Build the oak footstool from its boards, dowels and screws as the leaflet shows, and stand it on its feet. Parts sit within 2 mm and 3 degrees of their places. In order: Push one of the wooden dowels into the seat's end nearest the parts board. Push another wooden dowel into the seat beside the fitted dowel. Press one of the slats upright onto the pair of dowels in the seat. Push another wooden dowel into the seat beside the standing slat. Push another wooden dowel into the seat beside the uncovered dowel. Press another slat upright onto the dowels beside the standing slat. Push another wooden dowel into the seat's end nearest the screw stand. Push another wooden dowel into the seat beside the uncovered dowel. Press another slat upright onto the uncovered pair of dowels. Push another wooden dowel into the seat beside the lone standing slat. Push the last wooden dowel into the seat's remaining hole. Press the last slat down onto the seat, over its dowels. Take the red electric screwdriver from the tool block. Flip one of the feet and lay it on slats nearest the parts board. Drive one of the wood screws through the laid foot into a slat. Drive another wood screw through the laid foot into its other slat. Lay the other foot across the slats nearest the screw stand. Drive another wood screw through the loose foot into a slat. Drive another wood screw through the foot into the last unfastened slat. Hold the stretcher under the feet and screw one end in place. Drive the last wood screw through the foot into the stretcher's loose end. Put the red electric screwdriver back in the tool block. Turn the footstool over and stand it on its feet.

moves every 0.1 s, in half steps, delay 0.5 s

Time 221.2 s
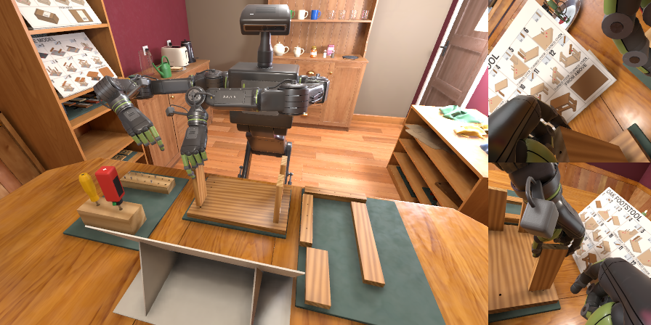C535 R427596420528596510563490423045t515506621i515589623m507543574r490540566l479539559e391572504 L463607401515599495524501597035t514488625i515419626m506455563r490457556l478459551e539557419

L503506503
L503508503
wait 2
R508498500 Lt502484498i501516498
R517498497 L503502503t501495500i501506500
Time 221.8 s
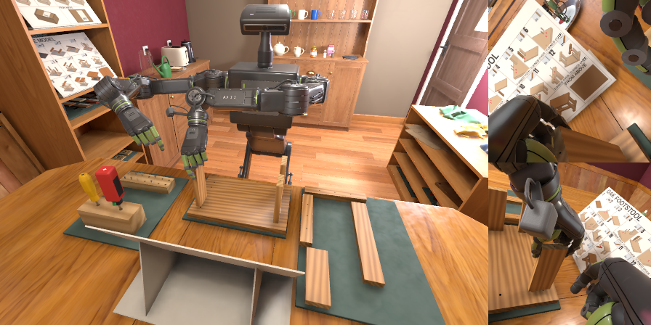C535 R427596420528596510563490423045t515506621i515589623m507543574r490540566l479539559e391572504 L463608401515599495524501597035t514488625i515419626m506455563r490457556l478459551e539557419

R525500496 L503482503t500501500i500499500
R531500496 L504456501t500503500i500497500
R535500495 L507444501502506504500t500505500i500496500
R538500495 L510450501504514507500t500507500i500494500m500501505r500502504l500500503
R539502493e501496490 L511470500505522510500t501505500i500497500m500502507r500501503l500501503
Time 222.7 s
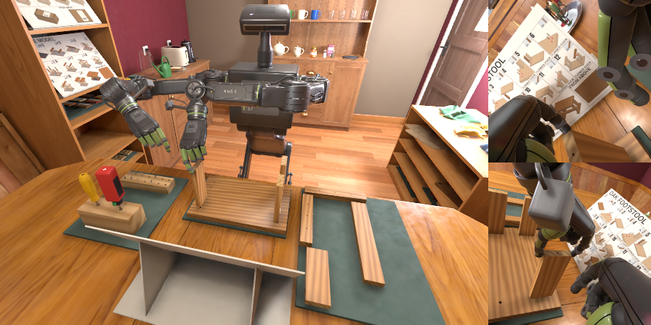C535 R434597418528596510563490423045t515506621i515589623m507543574r490540566l479539559e392573502 L463600402513599496527501596042t514492625i515414626m506455563r490457556l478459551e542553419

R528500496 L513498501509530514500m500500501r500500502
R527502498 L513496501507530512500
R525502496 L514498500507530512500l501500501
R524502495 L514498500509532514500
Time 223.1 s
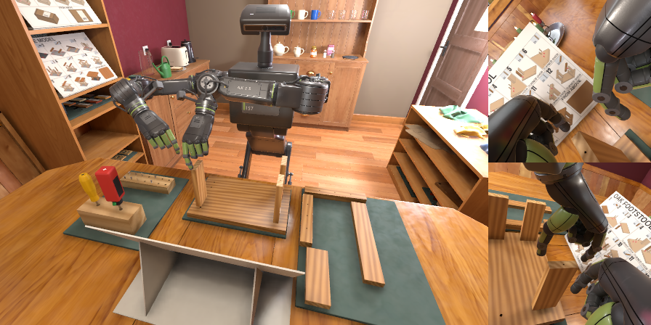C535 R442598416528596511563490423045t515506621i515589623m507543574r490540566l479539559e393572499 L465597401504600498547500588046t515495625i515412626m506457572r490460563l479461557e554555414

R523502496 L514498500509532514500
R521502498 L514498500509530514500
R521502498 L514498500509530514500
R520502497 L514500500509532514500
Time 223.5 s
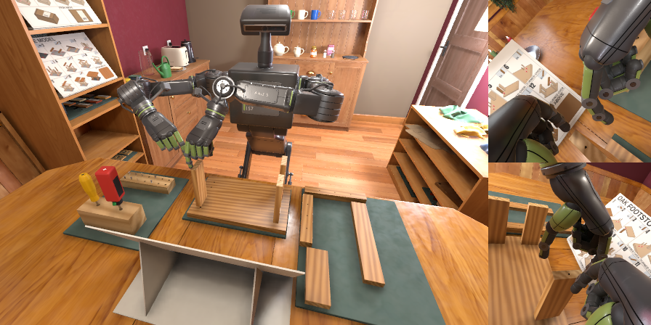C535 R447599415527596510563490423045t515506621i515589623m507543574r490540566l479539559e393573496 L467597401494600504566501575046t515495625i515412626m506457574r490460565l478461559e564561410

R518502498 L513500501506530514500
R518500498 L511508500506524511500
R516500498 L508516500504516507500
R508506500 L504518501502508504500e510514501
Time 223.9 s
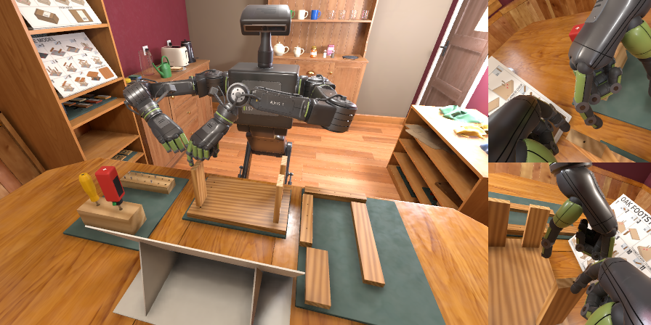C535 R452600414527596510563490423045t515506621i515589623m507543574r490540566l479539559e394573494 L469597401486598513582504558046t515495625i515412626m506457574r490459566l479461559e572568409

R503514503 L503518503
R502516504 L503518503
R502518504 L504526504
R503522503 L506534505
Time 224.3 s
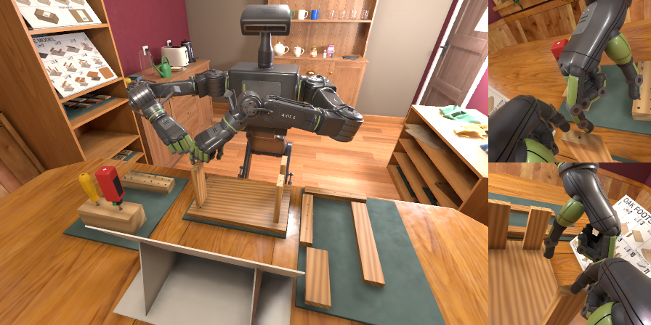C535 R455600413527596510563490423045t515506621i515589623m507543574r490540566l479539559e394574492 L471598401481596521591509540046t515495625i515412626m506457574r490459566l479461559e576575409

R503528503i501499500e499502504 L504542504
R500532503 L503546506i501503500
R502534504 L502550504i501504501
R502538504i500498501 L502554504i501505501
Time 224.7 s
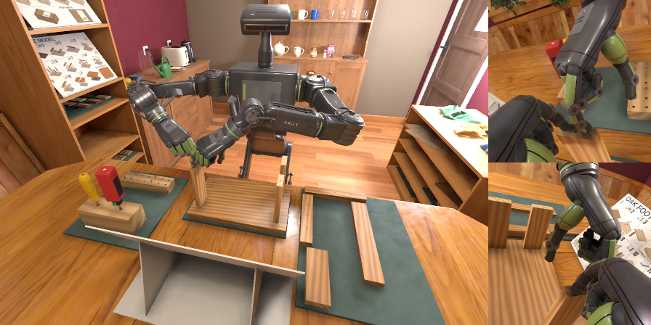C535 R456603413528596510563490423045t515506621i515589622m507543574r490540566l479539559e394575493 L472601401479596521592512538046t515495625i515410625m506457574r490459566l479461559e578576409

R502540504i500497501 L502556504i501506501
R502538504 L502554504i501508501
R501534501510498504500i501496502 L499550504508502486500
Li501510502
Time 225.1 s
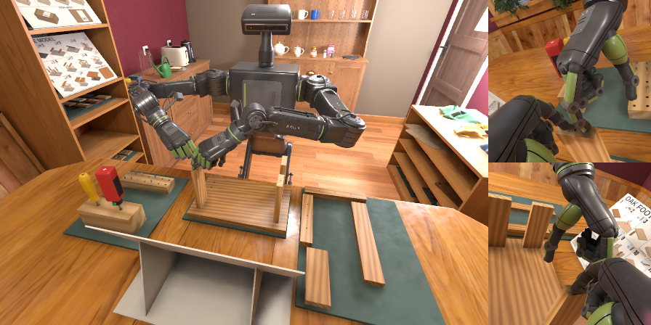C535 R456606414529596507562487423046t515506621i515590622m507543574r490540566l479539559e394575494 L472604401476595519591515539048t515495625i515408624m506457574r490459566l479461559e580579409

Ri501494502 Li501511502
R501528501t499502498i500492496 L499544504i501512502
R500504503t501509491i502485486 L499520504i500513502
R493476504t502512485i502485487 L503490503i500514502
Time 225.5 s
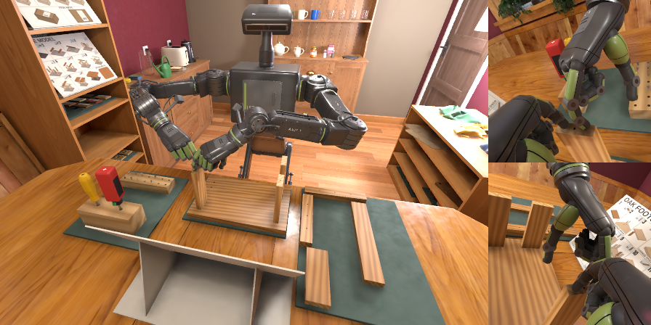C535 R456608414530595505562485423046t515506621i514591621m507543574r490540566l479539559e393576496 L473606402473595518590518539048t515495625i515407624m506457574r490459566l479461559e581581409

R464454510t502510488i500498500 L525470496i500515501
R434454521503502503500t501508494i499509509 L556454490
R420472529500508506500t501510499i499508508 L581450480498502496500i500498500e557472504
R422490531499516507500t501510500 L590458469494504497500i500492499
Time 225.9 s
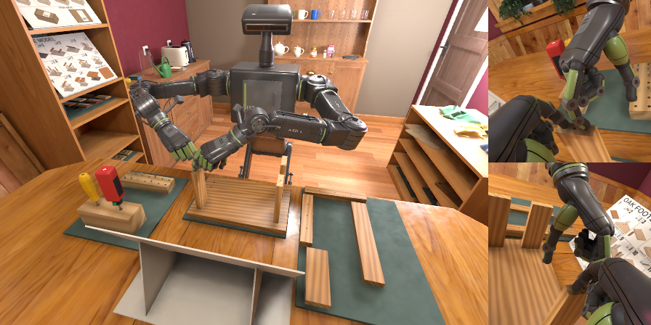C535 R456608414529595508562487423039t515509618i515584616m507543574r490540566l479539559e394576495 L473605401474595519591517539048t515495625i515407625m506457574r490459566l479461559e581580409

R441508525500524508500 L580462452487508496500i500491499
R460520520502530510500 L566458438480512495500
R467524518503534511500 L561456429476516494500
R469524518500536511500 L560460427473516494500
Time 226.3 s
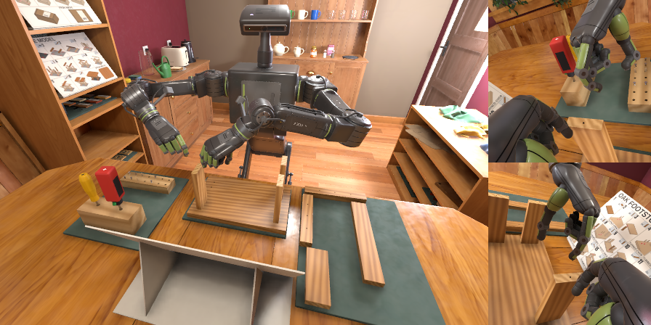C535 R443601417527596509560490421026t517523607i515585618m507543574r490540566l479539559e392573501 L483598399480596521592511538041t515495625i515421626m506457574r490459566l479461559e587575409

R471524519500534511500t499492500i500498500 L561472426470516494500
R471524519500532511500t499494499i501492499m500500499r500500499l500501499 L561486426469516495500
R472524518500534511500t500501499i501490489m500500501r500500501l501500500 L563496422469518495500e517492505
R472524518500534511500t500506500i501491490r500500501l500500501 L564500420467518494500e517494505
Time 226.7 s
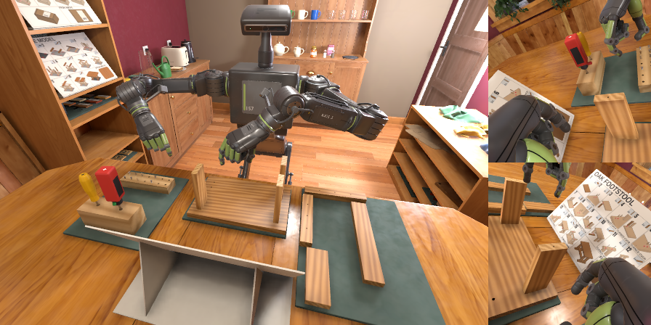C535 R432604422522597504543495410020t518529607i515585618m507543574r490540566l479539559e391572513 L498589385484598509595513528045t515495625i515412625m506457574r490459566l479461559e596571411

R471524517500534511500i501494493 L563498422467516494500
R469524518502534513500t500503500i501492498 L564500423469516495500
R472524518502532513500t500503500i501489500 L563500424469518495500
R472524518500534511500t500496499i501496499m500500499r500500499l501500499 L564502420467518494500
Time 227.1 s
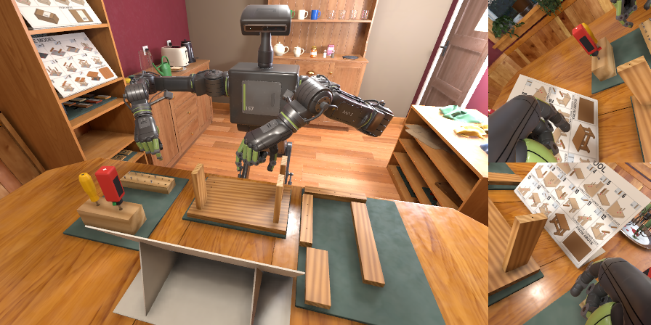C535 R424610426514599500518497402020t517525606i516577615m507543574r490540565l479539559e391571522 L511586368488599488598514513046t515495625i515412625m506457574r490459566l479461559e599569412

R471524517500534511500t500497500i500496500l501500500 L563502422467516494500
R469524518500534511500t500499500i500497500 L563500422469516495500
R469524518500534511500t500503500 L564500420469518495500
R469524518500534511500t500501500 L563508424470516494500
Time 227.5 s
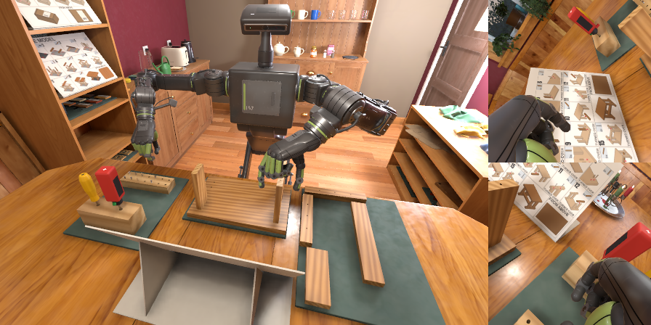C535 R417616429505600498493498400009t517531606i517567608m507543575r490540566l478539560e392571527 L525585349488594467599511497046t515495625i515412625m506457574r490459566l479461559e601570413

R471524517500534511500t501505498i501495498m500500499r500500499l500500498 L546540445474512495500
R471524517500534511500t500502500i500499500m500500501r500500501l500500499 L531570464481508496500
R471524517500534511500t501503499i501497499m499500500r500500499 L516592482491504497500
R471524517500534511500t500500501i500502501m499500501r500500501l500500501 L506600497e509548505
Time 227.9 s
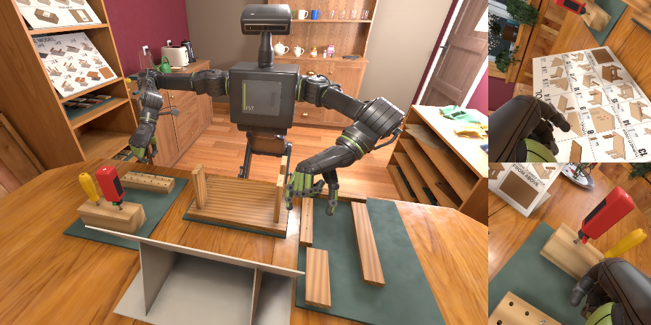C535 R410622433496600498467497406008t517530606i518562608m507543574r490540566l479539560e392571530 L539586331486584447598505483046t515495625i515412625m506457574r490459566l479461559e599570412

R471524517500532511500 L502604504e510550507
R471526517502532510500 L502602504e502550507
R478538512503524508500t500499500 L500600503e493548507
R488546507502514507500 L500598503
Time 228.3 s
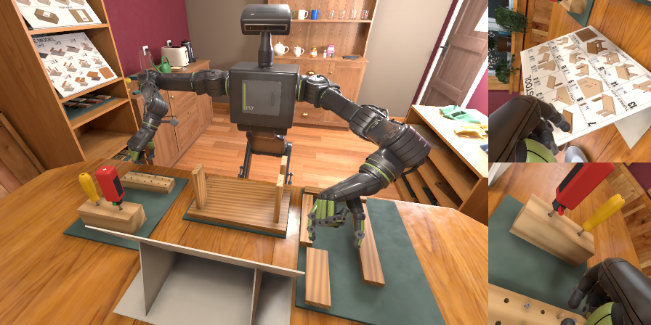C535 R402627436487599500445493417003t518533606i518560607m506543574r490540566l479539559e392572528 L546599321485577438597500476046t515495625i515412625m506457574r490459566l479461559e597576412

R496532504500508503500 L501584501
L503564503
L502534504
L502510504
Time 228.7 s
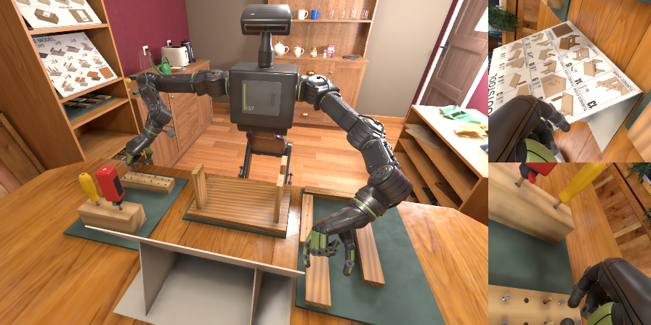C535 R396634440481598504428489431004t518533606i518561608m506543574r490540566l479539560e391574524 L546622321485577438597500476046t515495625i515412625m506457574r490459566l479461559e598587413

hold
L501498501
hold
R501500501
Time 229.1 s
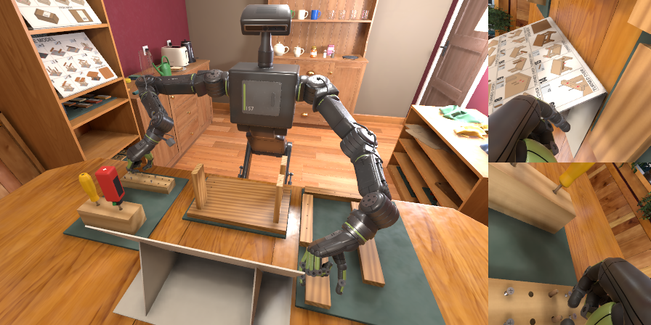C535 R395638440480598505426488434005t518532606i518561608m506543574r490540566l479539560e391576523 L546637321485577438597500476046t515495625i515412625m506457574r490459566l479461559e595594414

R501508501
R499518501
R499524501
R501522501
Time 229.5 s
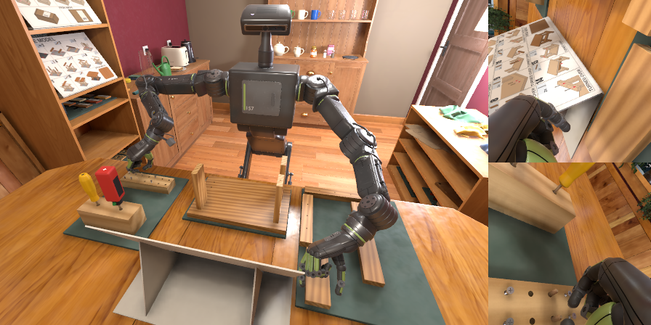C535 R395638440480598505426488434005t518532606i518561608m506543574r490540566l479539560e391576523 L546637321485577438597500476046t515495625i515412625m506457574r490459566l479461559e595594414

R501510501
R501502501
hold
hold
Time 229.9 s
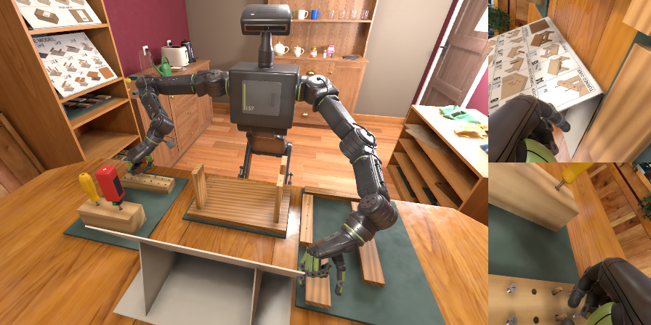C535 R395642440480598505426488434005t518532606i518561608m506543574r490540566l479539560e391576522 L546637321485577438597500476046t515495625i515412625m506457574r490459566l479461559e595594414

Rt500505500i500495500
hold
Ri500495500
Ri501495500
Rt500501500i501495499
Rt500497500i500499499
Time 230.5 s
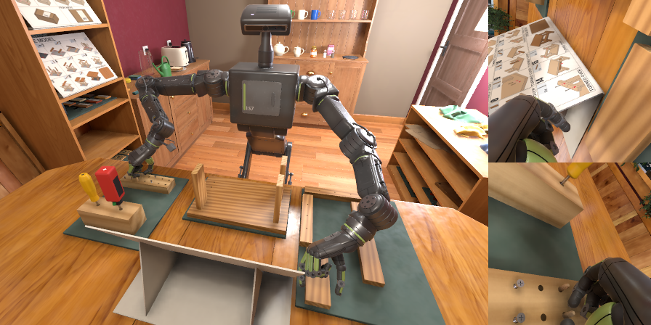C535 R395644440480598505426488434005t518532606i518561608m506543574r490540566l479539560e391577522 L546637321485577438597500476046t515495625i515412625m506457574r490459566l479461559e595594414

Rt500500498i500498498m500501499r500500498l500500499
Rm501500497r500500497l501500497
R501496501t500503499i500497499r500500497
R501484501m500500497r500500497l501500497
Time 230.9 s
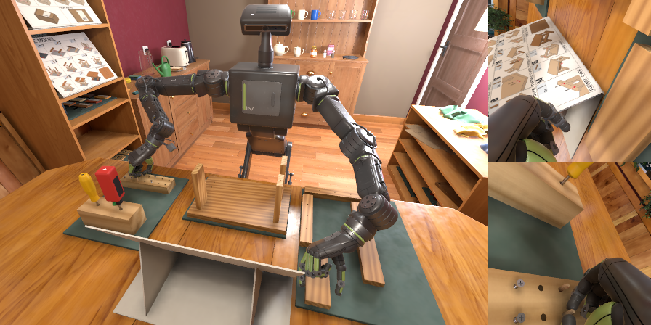C535 R395644440480598505426488434000t518537606i519555609m506543574r490540566l479539560e391577522 L546637321485577438597500476046t515495625i515412625m506457574r490459566l479461559e595594414

R501472501m500500497r500500497
R501460501i501497499m500500497l500501498
R507452501499498501500m500500497r500501498
R531454496l500501499
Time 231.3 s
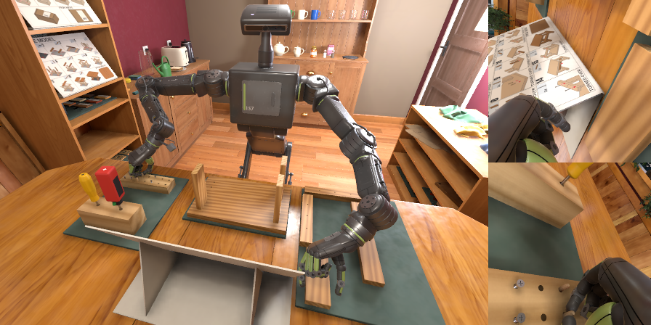C535 R395644440480598505426488434000t517536605i519554607m506543572r490540564l479539558e391577522 L546637321485577438597500476046t515495625i515412625m506457574r490459566l479461559e595594414

R562462489500498500500t501503499m500501498l500501499e497502459
R584478483r500501499e498512435
R596492480501496501500e502518416
R600500481
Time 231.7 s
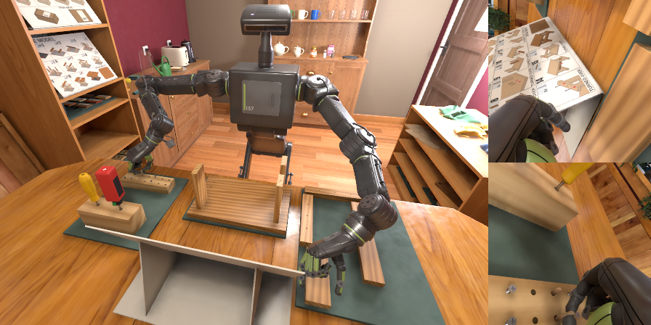C535 R395638440480598505426488433000t517536606i519553608m507543568r490540561l479540555e391575523 L546637321485577438597500476046t515495625i515412625m506457574r490459566l479461559e595594414

R600498481500496500500
R600500481501496499500
R598500483
R600498481500498500500e545522391
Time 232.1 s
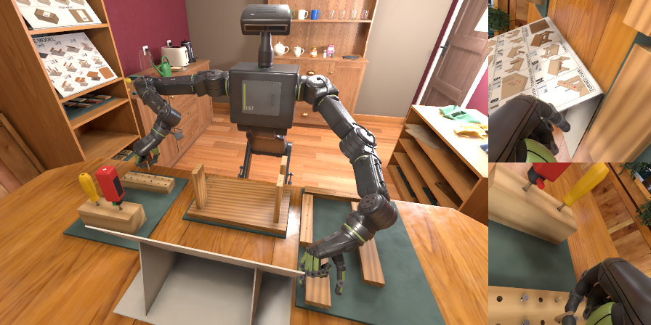C535 R409631437479598504427488432000t518536606i520553608m507544566r490541560l479541554e391577511 L546637321485577438597500476046t515495625i515412625m506457574r490459566l479461559e595594414

R601500480501496499500e551488387
R600500481501496499500e563454383
R596500483e569446392
R586512484500498500500e573466410
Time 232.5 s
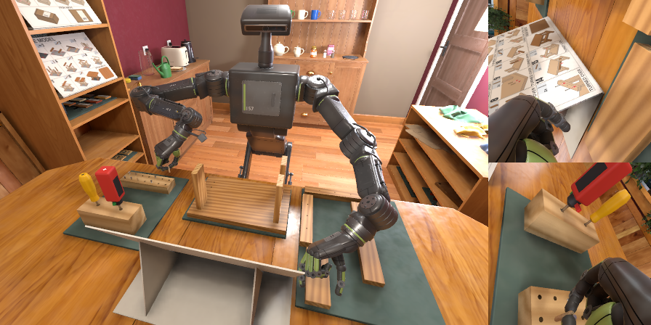C535 R431631432479598504430488430000t518536606i520553608m507544566r490541559l479541554e396584489 L546637321485577438597500476046t515495625i515412625m506457574r490459566l479461559e595594414

R572528488e563490433
R544540494501498499500e544496459
R520544499e526498478
R504528501e511498491
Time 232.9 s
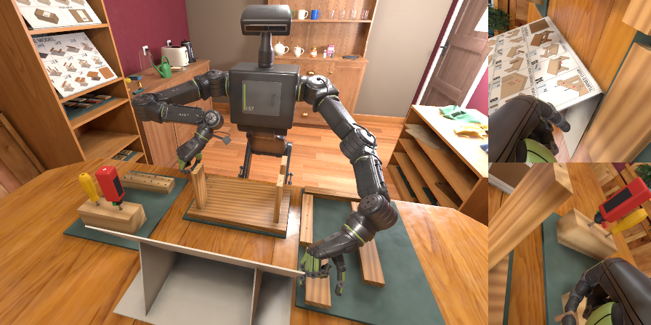C535 R453632428479598503431488428000t518536606i520553608m507544566r490541559l479541554e410577464 L546637321485577438597500476046t515495625i515412625m506457574r490459566l479461559e595594414

Re500502500
hold
hold
hold
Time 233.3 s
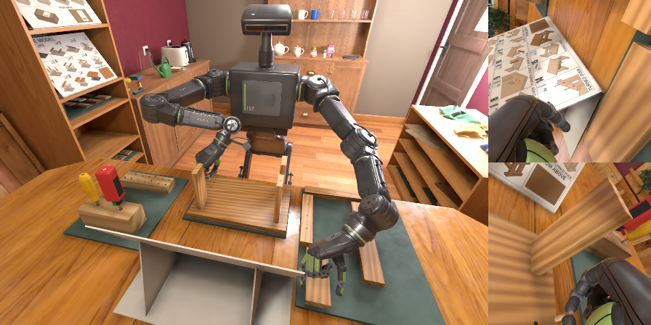C535 R466639425479598504432488428000t518536606i520553608m507544566r490541559l479541554e421576453 L546637321485577438597500476046t515495625i515412625m506457574r490459566l479461559e595594414

hold
R497498503
hold
hold
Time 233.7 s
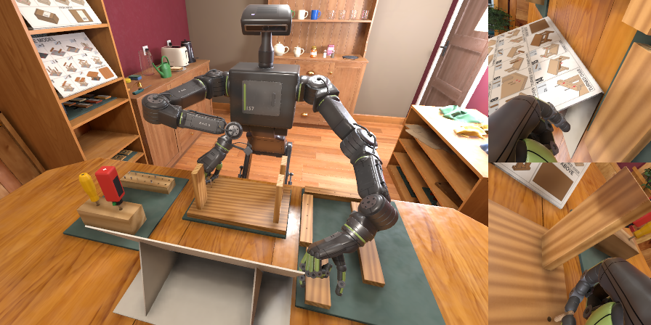C535 R467641425479598503432488427000t518536606i520553608m507544566r490541559l479541554e421576453 L546637321485577438597500476046t515495625i515412625m506457574r490459566l479461559e595594414

R499498501
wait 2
R504502498i500496498r500501499e510492493
R511504497t501503499m500500499l500500499e515488487
R508504497r500501498e512490490
R500504500e507490496
R494504503m500500499e501486499
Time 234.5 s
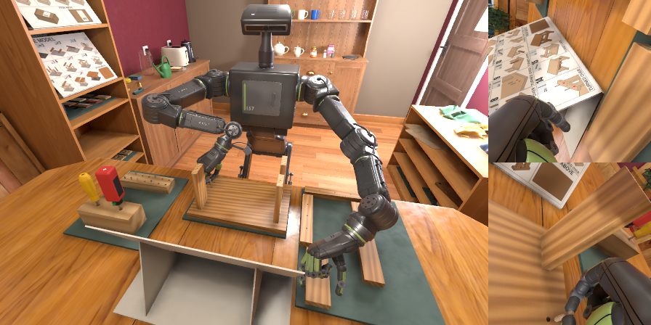C535 R466641425479598503432488427000t518536606i520553608m507544566r490541559l479541554e421576453 L546637321485577438597500476046t515495625i515412625m506457574r490459566l479461559e595594414

R494504503e506486497
R497506503e504484496
R500504503e507490496
R501500501e506494497
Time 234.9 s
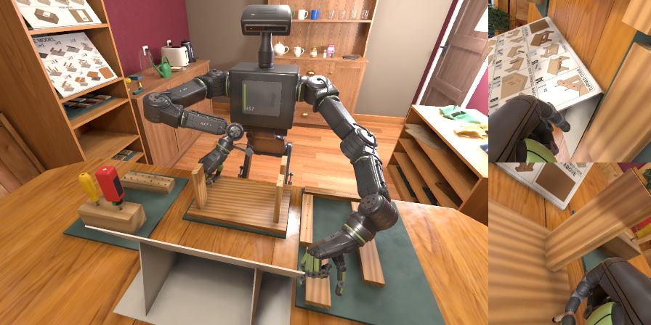C535 R468642424479598503432488427000t518536606i519553608m507544565r490543558l478541553e423574451 L546637321485577438597500476046t515495625i515412625m506457574r490459566l479461559e595594414

hold
hold
hold
R499500501t501505498i501495497
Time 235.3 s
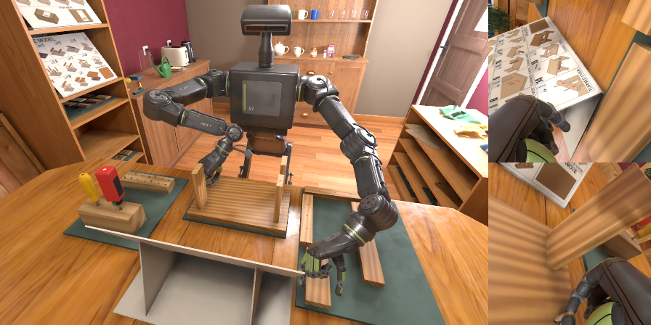C535 R467644424479598503432488427000t518536606i519553608m507544564r490543558l478541553e424571451 L546637321485577438597500476046t515495625i515412625m506457574r490459566l479461559e595594414

R500502503t500506497i501494496r499500499l500501499
R500504503t501506497m500501499
R499506504t501506498
Rr500501499l500500499
Rm500500499
R500502503
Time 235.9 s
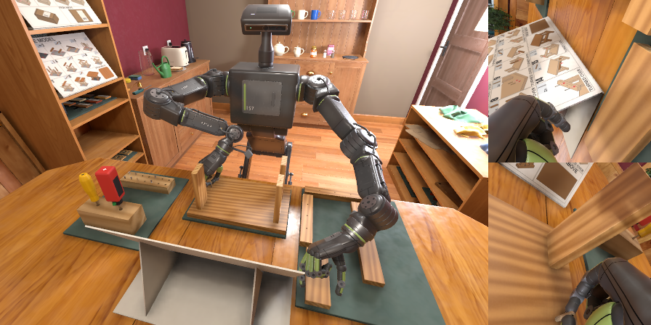C535 R467644424479598503432488427000t518536606i519552608m507544564r490543557l478541553e424571451 L546637321485577438597500476046t515495625i515412625m506457574r490459566l479461559e595594414

hold
Rt501504499i501495498
Rt500501499i500498499
Rt500499500i500501500
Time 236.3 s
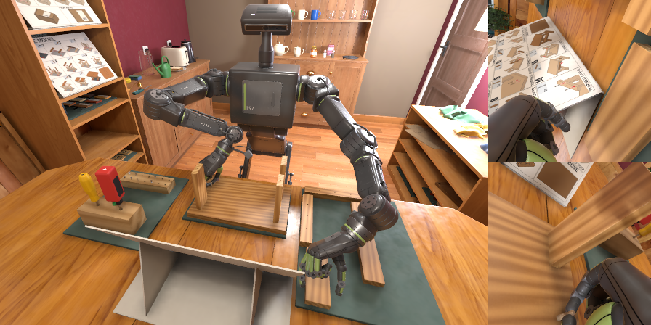C535 R467645424479598503432488427000t518537606i519553607m507545563r490543556l478542551e424571451 L546637321485577438597500476046t515495625i515412625m506457574r490459566l479461559e595594414

Rt500496501i500503500
Rt500495501i499505500
hold
Rt500500499i499505500m500499503r500499502l500500501
Rt500501500m500499506r500498503l501499504
R499494501501500499500r500498507l501497504
R497476500508502488500m500500506r500499504l501499504
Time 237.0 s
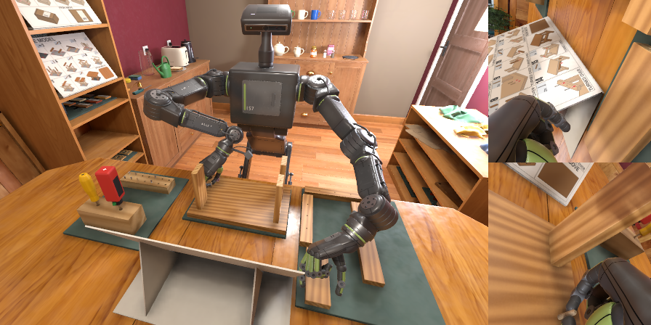C535 R467645424479598503432488427002t517533606i519556607m507545563r490543556l478542551e424571450 L546637321485577438597500476046t515495625i515412625m506457574r490459566l479461559e595594414

R500458503513504477500t500499500i500501500m500500506r500500504l500500503
R512466511515504473500m500500502r500500502l500500503
R522486521515504473500m499500502r500500502
R518500516509502484500m499500502r500500502
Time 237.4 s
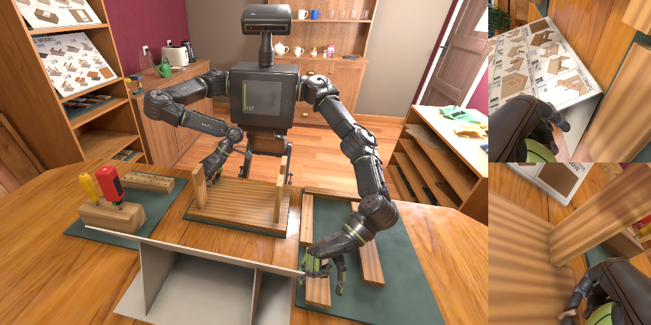C535 R467645424480598504432489427004t517533606i518561607m507544568r490541560l478540554e424571451 L546637321485577438597500476046t515495625i515412625m506457574r490459566l479461559e595594414

R506506505503502494500m500500502l501500501
R500510503r500499501l501500501
R499512504500500500500r500499501
R500512506
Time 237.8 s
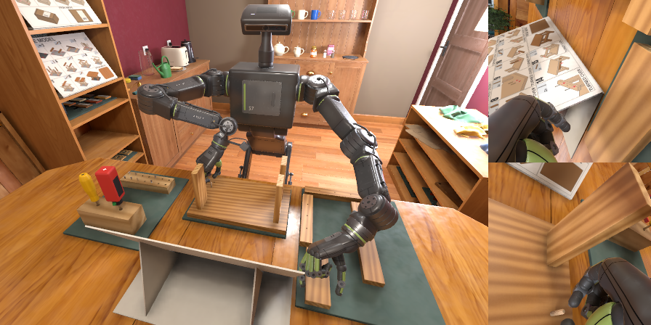C535 R470639427498599515430509429006t517532606i518562607m506544572r490541564l478539558e417568456 L546637321485577438597500476046t515495625i515412625m506457574r490459566l479461559e595594414

R499516507i500500501
R500518508
R500520508i499500502
Ri499500503
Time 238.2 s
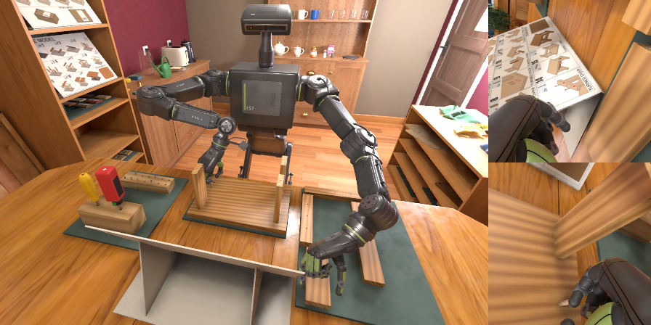C535 R471641427501599516430512430005t517532606i518562607m506544574r490540566l479539559e417570456 L546637321485577438597500476046t515495625i515412625m506457574r490459566l479461559e595594414

hold
Ri499501504
Ri499501504
R502508510i499502505 L500500503
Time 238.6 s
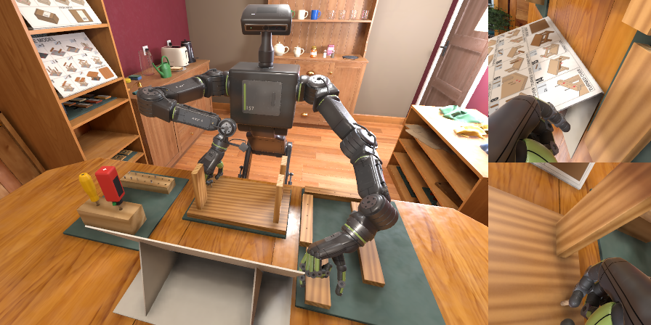C535 R471643427500599515430511430005t517532606i518561605m506544574r490540566l479539559e417571456 L546637321485577438597500476046t515495625i515412625m506457574r490459566l479461559e595594414

R502486510e500486500 L501520501500502500500
R495460511i499502504e493468507 L501542501
R469448507499500501500 L500544503
R441450505499500504500i500499498 L500534503499500501500
R418472508497502506500 L500520506
R407490509496502507500i500499497
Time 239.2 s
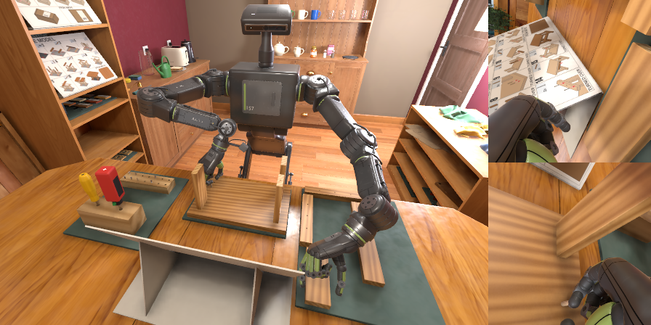C535 R471642428500599516430511430006t517532606i518562610m507544574r490540566l479539559e417570456 L546639321484577438597500476046t515495625i515412625m506457574r490459566l479461559e594594414

R400498508495502509500e447496580 L500498503t501499500
R401498506495502509500e456496579
R401498506495502509500e456500585
R401498506495502509500
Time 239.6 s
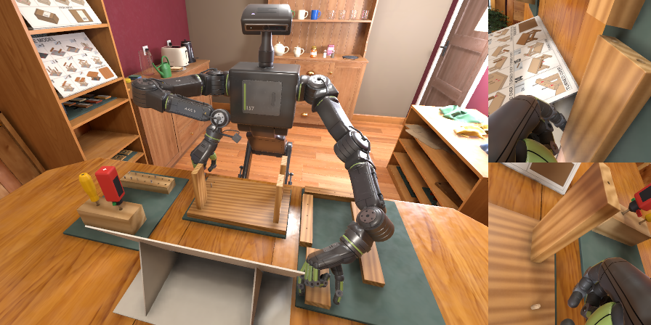C535 R460633429498599515429509430006t517532606i518562609m506544574r490540566l479539559e408564466 L546647321484577438597501475046t514495625i515412625m506457574r490459566l479461559e590597414

R400500508495502509500
R401500509495502509500
R403498507493502510500
R404498506495502511500
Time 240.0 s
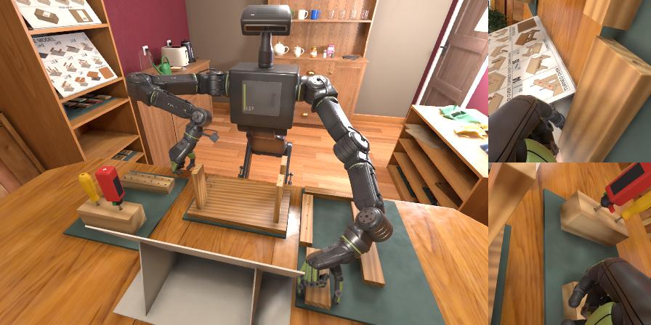C535 R437632430492599511428502431006t517532606i518562607m506544574r490540566l479539559e397563484 L546647321484577438597500475046t514495624i515412625m506457574r490459566l479461559e590597414

R404498506496502510500
R407502506495502509500
R432520505
R461534504497502503500
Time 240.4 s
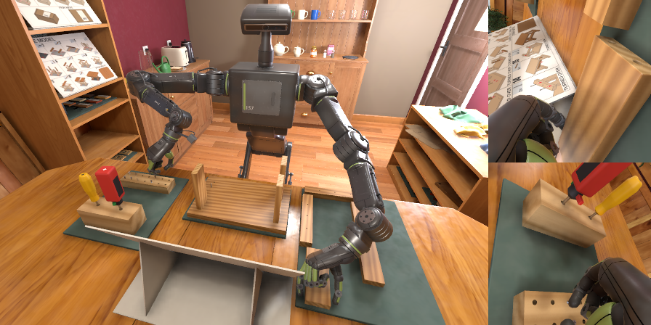C535 R415633432486599508427495432006t517532606i518562607m506544574r490540566l479539559e392566503 L546647321484577438597500475046t515495624i515412625m506457574r490459566l479461559e590597414

R484524502
R499506501
hold
R503498503
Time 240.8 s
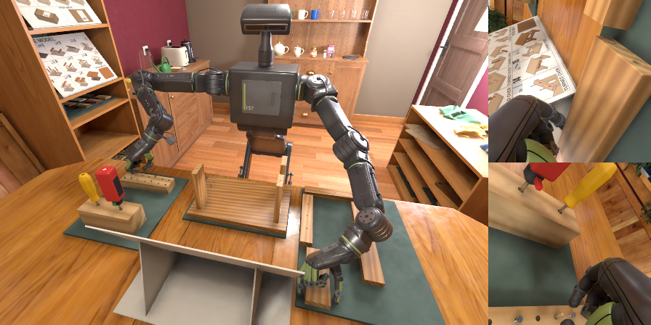C535 R396635433481598506427489433006t517532606i518562607m506544574r490540566l479539559e391569514 L546647321484577438597500475046t515495624i515412625m506457574r490459566l479461559e590597414

hold
hold
R503496500 Lt501499499
hold
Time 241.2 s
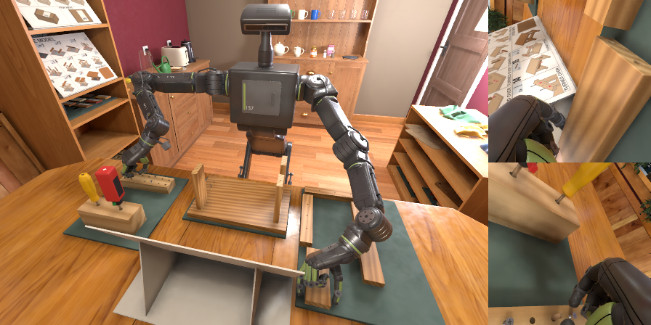C535 R393638433480598505426489433006t517532606i518562607m506544574r490540566l479539559e391570515 L546647321484577438597500475045t515495624i515412625m506457574r490459566l479461559e590597414

R503496500
Lt501500500
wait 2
R500508500 Lt501500501
R500518500499500501500
R500522500e501498487 Le499500499
R500520500
R500510500
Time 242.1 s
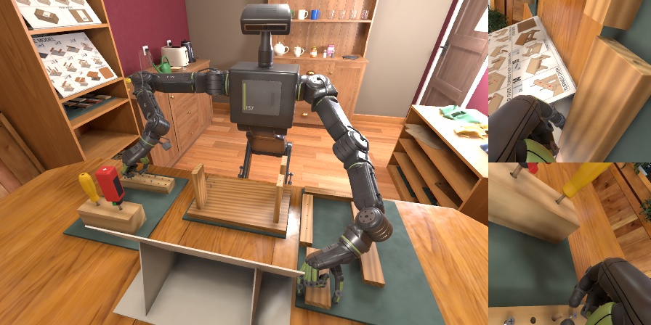C535 R394638433480598505426488434006t517532606i518562607m506544574r490540566l479539559e391570514 L546647321484577438597500475045t515494624i515412625m506457574r490459566l479461559e589597414

Lt501501500
hold
hold
Rt500505500i500496500 Lt500496500i500506500
